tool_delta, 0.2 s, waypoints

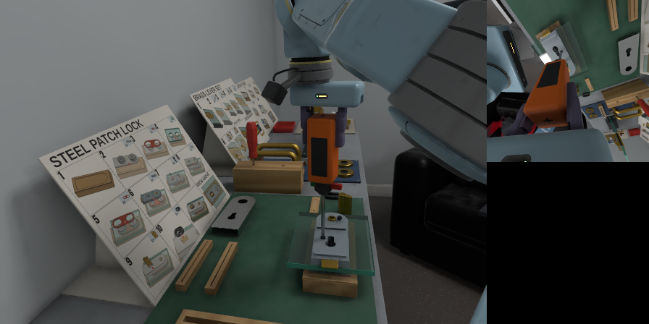R 97 157 533, -1 100 0, -87 -1 50, 41. Base. Camera 403, -3 34 94, 100 8 0

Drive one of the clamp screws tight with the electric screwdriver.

R500500504500500500490
